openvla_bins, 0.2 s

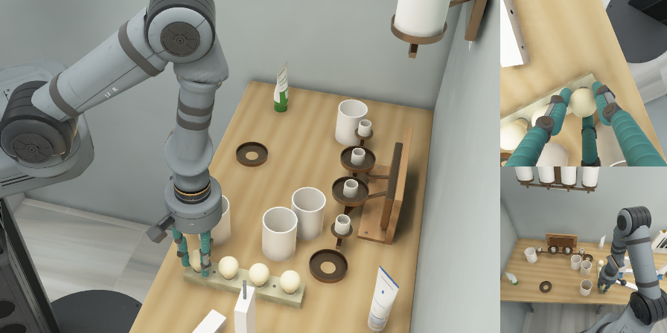R -100 185 1190, 0 72 70, -100 -2 1, 37. Camera 1010, 0 -72 -70

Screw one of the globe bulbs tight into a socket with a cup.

128 125 125 128 128 128 68
